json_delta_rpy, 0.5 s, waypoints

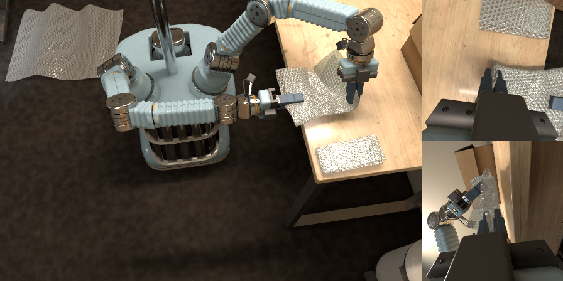R 401 392 897, 0 100 -1, 1 -1 -100, 9. L 435 541 923, 47 0 -88, 0 -100 0, 8. Camera 950 89 1930, -40 2 -91, 14 99 -4

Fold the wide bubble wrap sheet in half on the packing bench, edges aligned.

{"right": {"position": {"x": -0.4, "y": 0.3, "z": -0.2}, "rotation": {"roll": 0.0, "pitch": 0.3, "yaw": 0.1}, "grip": 0.06}, "left": {"position": {"x": -3.0, "y": 13.1, "z": -3.2}, "rotation": {"roll": 0.0, "pitch": -0.1, "yaw": 0.0}, "grip": 0.04}}
